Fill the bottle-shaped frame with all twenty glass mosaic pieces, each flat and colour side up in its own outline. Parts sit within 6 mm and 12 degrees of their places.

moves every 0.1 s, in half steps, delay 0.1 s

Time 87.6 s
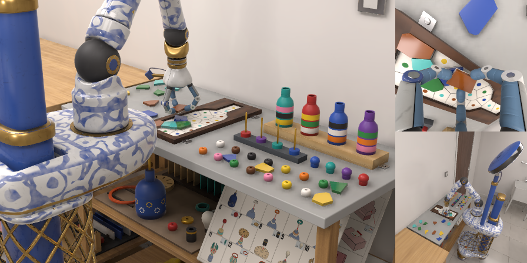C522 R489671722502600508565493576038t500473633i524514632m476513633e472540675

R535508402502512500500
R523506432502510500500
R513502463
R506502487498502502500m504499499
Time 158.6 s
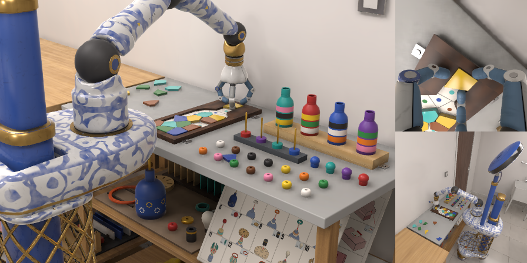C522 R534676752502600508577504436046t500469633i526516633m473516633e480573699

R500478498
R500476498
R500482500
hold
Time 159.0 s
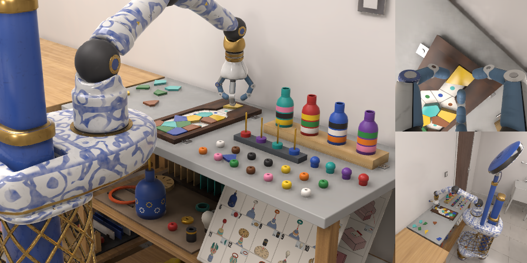C522 R534672752502600508577504436046t500469633i526516633m473516633e479571698

hold
hold
R493492491496500501500
R484482480490500503500
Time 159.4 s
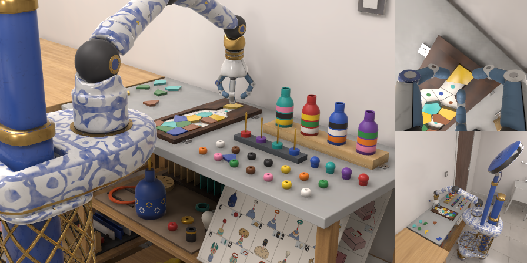C522 R534671751502600508577504436046t500469633i526516633m473516633e479570698

R469474460488500502500
R459472446490500503500
R464480453494500501500
R476492469
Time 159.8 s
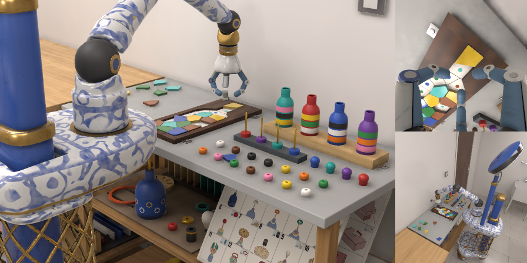C522 R527666742500600501577500436046t500469633i526516633m473516633e474563696

hold
R497498496
hold
hold
hold
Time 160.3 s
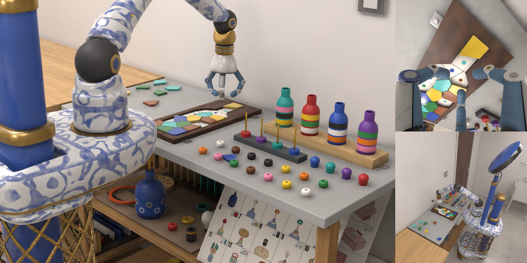C522 R524665740500600500577500436046t500469633i526516633m473516633e472559694

B501505500
B502513500
B504523500
B505532499
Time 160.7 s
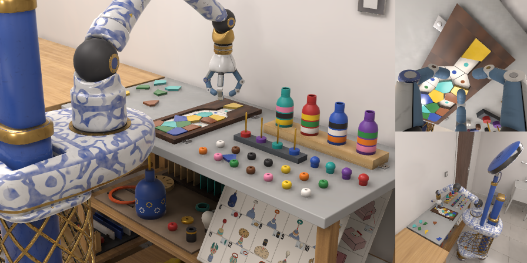C522 R523665743500600500577500436046t500469633i526516633m473516633e471559696

B507541499
B508547499
B508551500
B509554500
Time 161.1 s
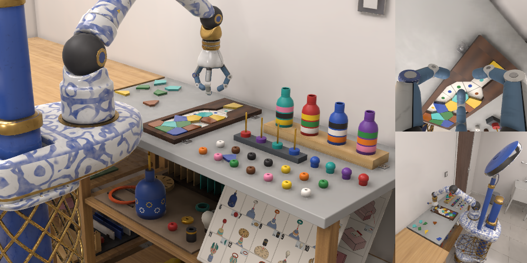C522 R513665758500600500577500436046t500469633i526516633m473516633e461559710

B509556499
B510556499
B509554499
B508550500
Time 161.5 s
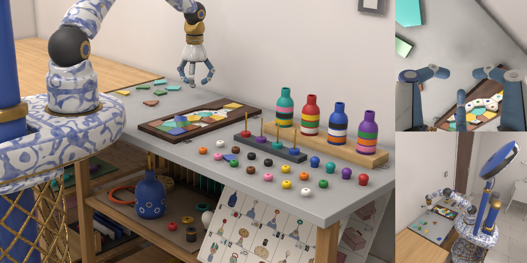C522 R499665778500600500577500436046t500469633i526516633m473516633e448559730

B507545499
B506538499
B505530500
B504521500
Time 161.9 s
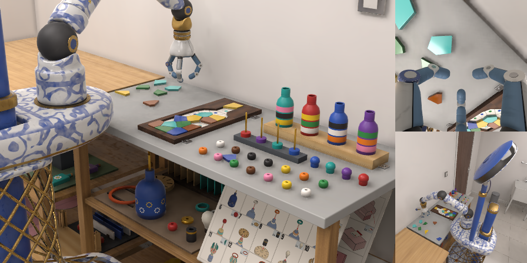C522 R489665793500600500577500436046t500469633i526516633m473516633e437559746

B502511500
hold
hold
hold
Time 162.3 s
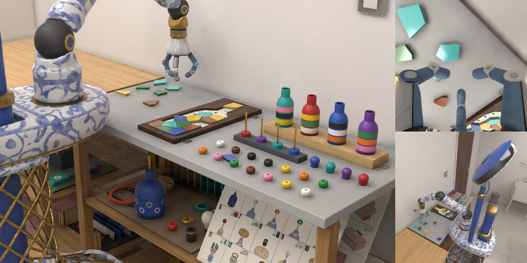C522 R487665796500600500577500436046t500469633i526516633m473516633e434559751

hold
R500500500
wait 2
Rt500503502i500500502m501499502
Rt500516507i497499510m502499510
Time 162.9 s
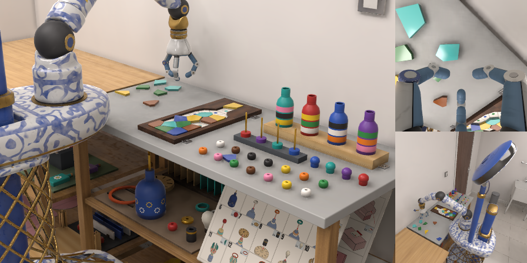C522 R487665796500600500577500436046t500469633i527516633m473516633e434559751

Rt500535508i491497518m506496518
Rt500549501i489498519m511493519
Rt500549489i487497512m510494512
Rt500532488i490497504m508494504
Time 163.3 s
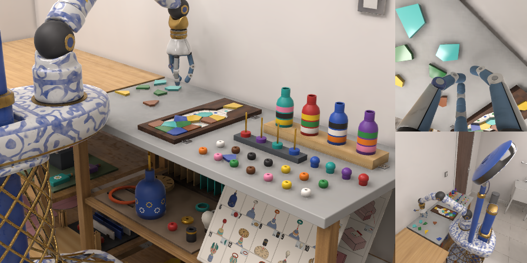C522 R487665796500600500577500436027t500511641i521516654m477513654e434559751

Rt500512493m505497500
Rt500500499i496497499m503498499
Rt500494504i494494492m507496492
Rt500482511i498495475m505498476
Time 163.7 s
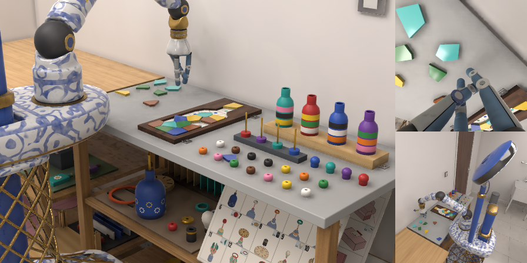C522 R487665796500600500577500436028t500530632i513512655m484509655e434559751

Rt500478512i501497460m502499460
Rt500479510i509502462m494504462
Rt500483508i507505475m494505475
Rt500488506i501503486m499504490
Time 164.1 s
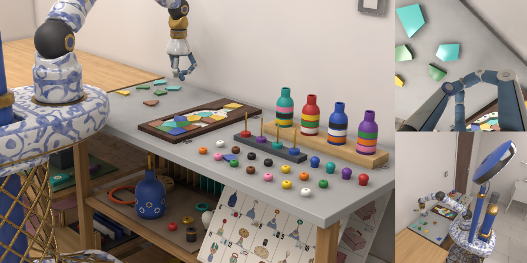C522 R487665796500600500577500436012t500511643i514507615m486506615e434559751

Rt500492503i502502497m498502497
Rt500494502i501501499
R498500500500504500500
R494502499500512500500
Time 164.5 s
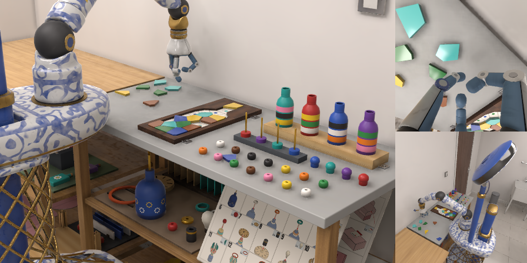C522 R487665796500600500576500435009t500501647i516509609m484509609e434559751

R486506502500534500500
R471512502500564500500
R463516503500584500500
R461514503500590500500
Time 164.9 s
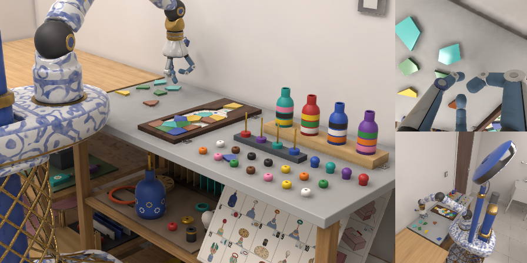C522 R482667797500600500550500414009t500500647i516510608m484509609e431559753

R467512502498576500500
R480508501498548500500
R492504501500522500500
hold
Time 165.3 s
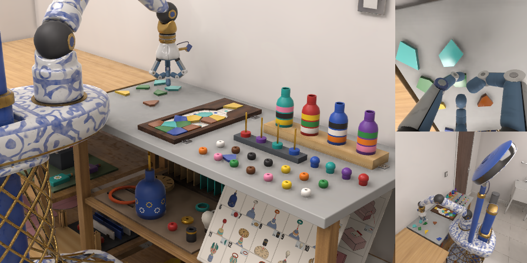C522 R477669797500600500506500400009t500500647i516510608m484509609e423560756

R500500500500502500500
hold
hold
R501504494
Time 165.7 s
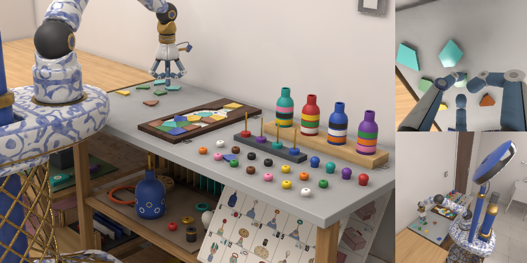C522 R477670797500600500504500400009t500500647i516510608m484509609e423560756

R502512488500498502500
R501520490
R501524496
R498522500
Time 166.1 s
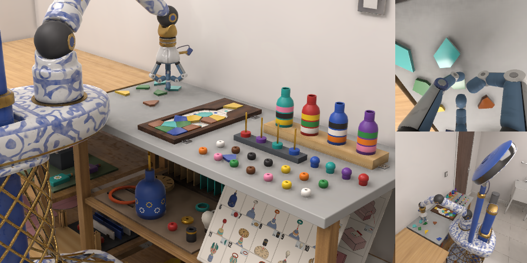C522 R477673796499600500505500400009t500500647i516510608m484509609e424561756

R500514498
R499506494
R497502490
R496500485
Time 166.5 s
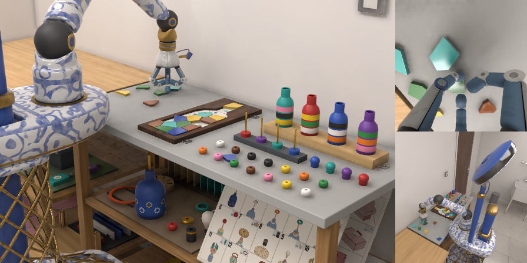C522 R476676795499600500505500400009t500500647i516510608m484509609e425562757

R496498485
R497496494
R500492500
R502480502
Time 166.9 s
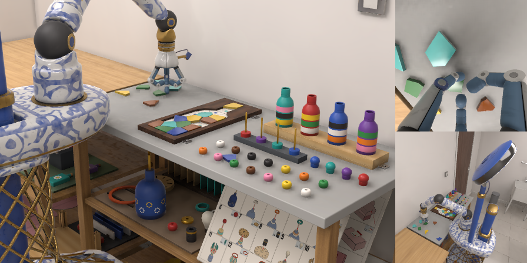C522 R476675793499600500505500400009t500500647i516510608m484509609e424561756

R500466500
R498460500
R500464500
R500480500
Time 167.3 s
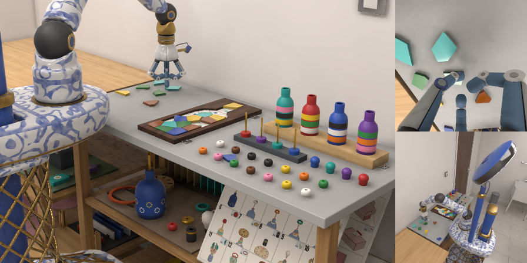C522 R476668793500600500505500400009t500500647i516510608m484509609e423557755

R500492500
hold
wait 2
Rt500488504i503502511m497502511
Rt500462509i517510531m482510531
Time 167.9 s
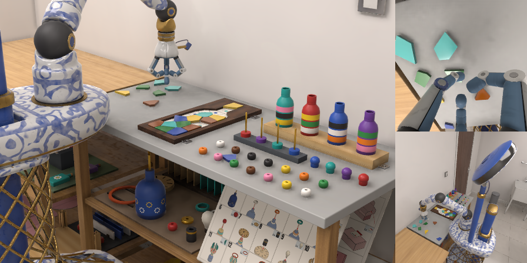C522 R476666793499600500505500400009t500500647i516510608m484509609e422556754

Rt500436504i540523537m460523537
Rt500439498i548528525m452528525
Rt500455491i535520509m465520509
Ri520511499m480511499
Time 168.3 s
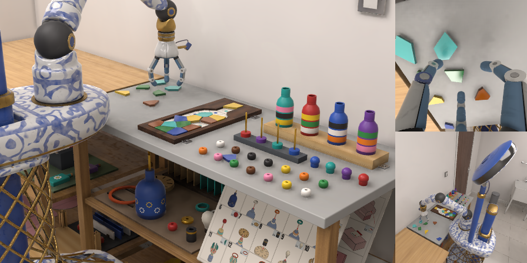C522 R476667793499600500505500400103t500440654i551530647m449530648e422556754

hold
hold
R500500502500496500500t500505500i498499500m502499500
R499500506500492500500t500511500i492496500m508496500
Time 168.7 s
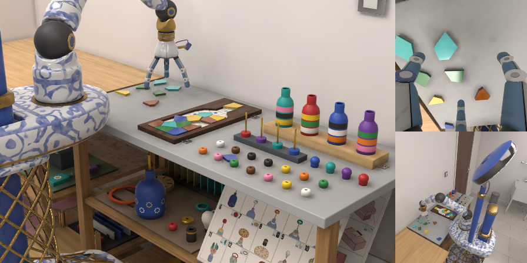C522 R476667793499600500505500400142t500418647i571541647m429540647e422556754

R496498514502480500500t500513500i490494500m510495500
R495498522502466500500t500510500i491495500m509495500
R494498529500454500500t500506500i491495500m509495500
R492500533500450500500t500504500i491495500m509495500
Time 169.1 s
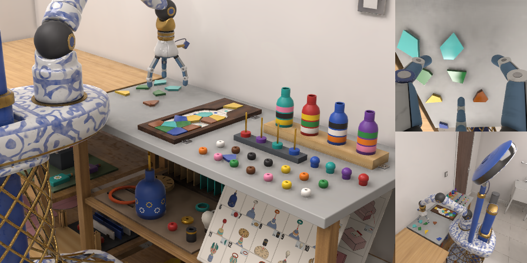C522 R475666796499600500520500402122t500432647i561535647m440535647e423557754

R489500535502448500500t500504500i491495500m509495500
R491498535502450498500t500505500i491495500m509495500
R494498533500448498500t500507500i491494500m509495500
R492500533500448500500t500508500i491494500m509494500
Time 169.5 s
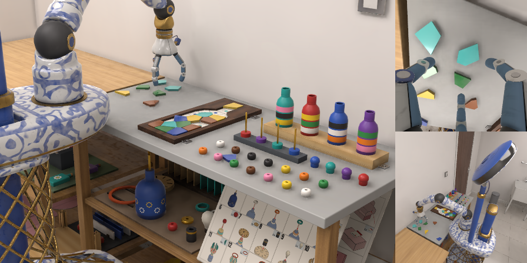C522 R474666803500600500555500416103t500438647i550529647m450529647e425559755

R492500533502448500500t500508500i490494499m510494499
R492500533502450500500t500508500i490494495m510494495
R492500533500450500500t500508500i490494491m510494491
R491502535500448500500t500508499i490494487m510494487
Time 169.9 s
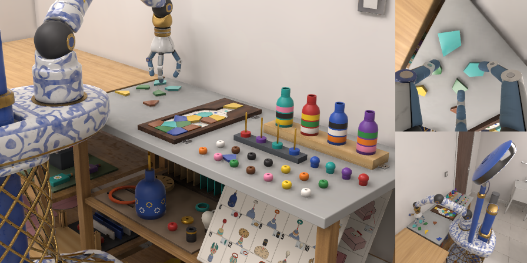C522 R472666811500600500582500443077t500448647i538522645m462522646e427562756

R493508535502448500500t500510494i496498494m504498494
R494514533502448500500t500511491i497499495m503498495
R492518533500450500500t500512488
R492520533500450500500t500508496i496498497m504498497
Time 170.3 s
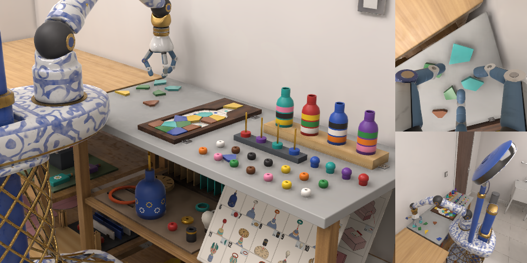C522 R470668818500600500598500479055t500460642i529517635m471517635e429567759

R492520531502454500500t500499501i500500499m500500499
R494518528502460500500t500500499
R496512518502474498500t500501498i499499499m501500499
R497506508500486498500t500502499i497498499m503498499
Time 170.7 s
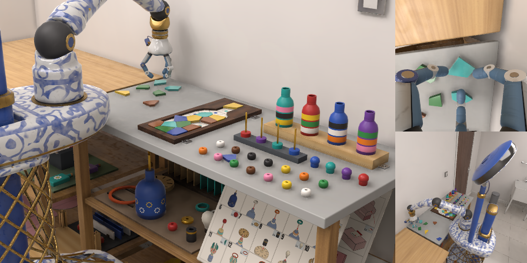C522 R469672825500600500599500514049t500465637i528516633m473516633e431575761

R500502502500494500500t500501498i500500501m499500500
Ri501501501
Rm498501501
Rt500500499
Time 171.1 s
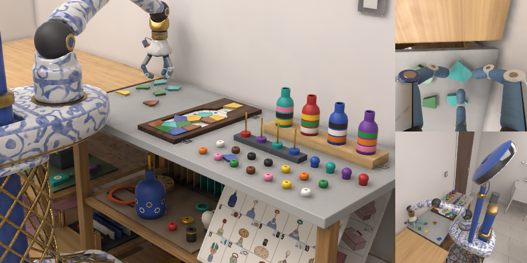C522 R469673826500600500598500520047t500468634i527515633m473515632e432576762

hold
R498506500
R498514500500502500500
R498522500
R500522500
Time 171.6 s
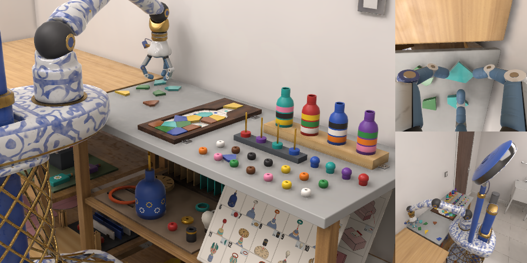C522 R468675826500600500598500519048t500468633i527516633m472516633e432577762

R500518500
R500514500
hold
hold
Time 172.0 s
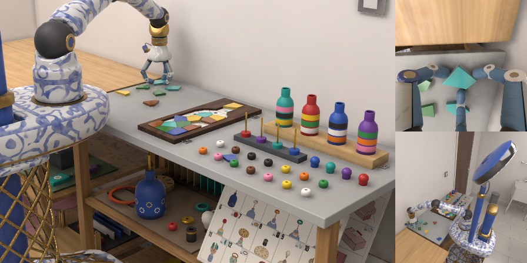C522 R468679826500600500598500519048t500468633i527516633m472516633e432580763

hold
R500500500t500505499i496498499m504498499
hold
R500502500i495497500m504498500
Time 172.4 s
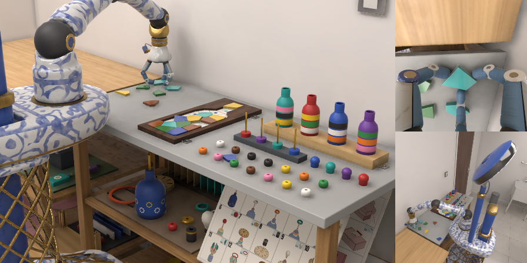C522 R468679826500600500598500519044t500470633i526515633m474515633e432580763

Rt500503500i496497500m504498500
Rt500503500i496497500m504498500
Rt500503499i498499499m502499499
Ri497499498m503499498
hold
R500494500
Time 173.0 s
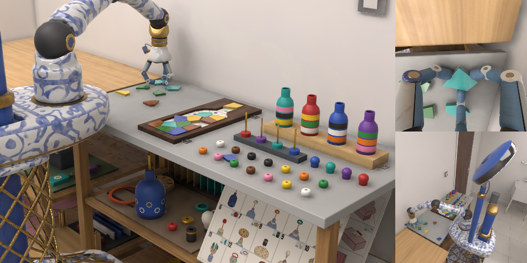C522 R468679826500600500598500519038t500473632i523513633m476514632e432580763

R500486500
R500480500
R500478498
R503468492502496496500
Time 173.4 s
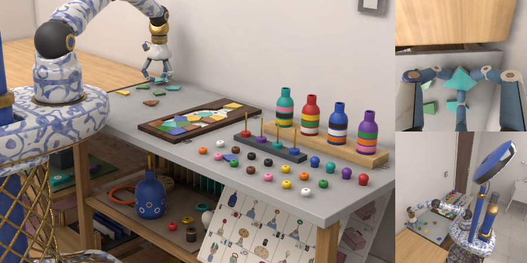C522 R468677826500600500598500519038t500474632i523514632m476514632e432578762

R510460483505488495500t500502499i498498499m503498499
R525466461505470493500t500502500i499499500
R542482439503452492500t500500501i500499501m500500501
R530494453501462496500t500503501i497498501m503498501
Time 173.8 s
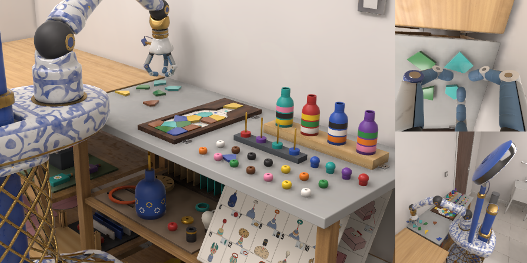C522 R472670820504600504594495534031t500476632i520512631m479512631e431569758

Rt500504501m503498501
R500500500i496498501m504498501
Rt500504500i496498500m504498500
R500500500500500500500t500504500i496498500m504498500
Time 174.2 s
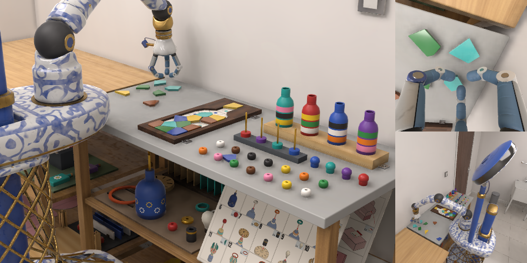C522 R475669816505600504589494545024t500480633i517510633m482510633e434564755

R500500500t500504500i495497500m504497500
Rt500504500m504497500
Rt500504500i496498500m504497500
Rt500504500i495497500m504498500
